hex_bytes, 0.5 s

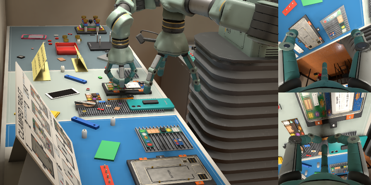R -27 637 1566, 7 100 4, 90 -4 -43, 18, tips 0 -17 132, 14 8 133, -15 8 133. L 109 475 1203, 0 100 0, -22 0 97, 142, tips 0 82 147, 71 -41 147, -71 -41 147. Base. Camera 696, 2 39 92, 100 -6 0

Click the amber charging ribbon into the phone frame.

754886818793852B73DFA8008008008008008008008008007FE7FC800800800800000800800800800800800800800800800800800
